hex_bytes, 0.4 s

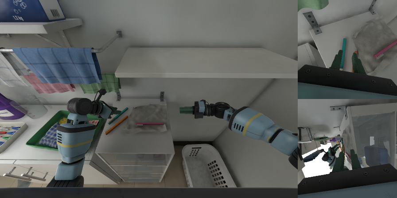R 204 472 403, -94 26 21, 27 96 4, 19. L -189 452 385, 44 74 51, 76 0 -65, 29. Base. Head 0 43. Camera 1398, 0 68 73, 100 0 0

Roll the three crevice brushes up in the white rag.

7A381A80080D7EF80DD367CC8327AB7CD81D844BB0800800800800800
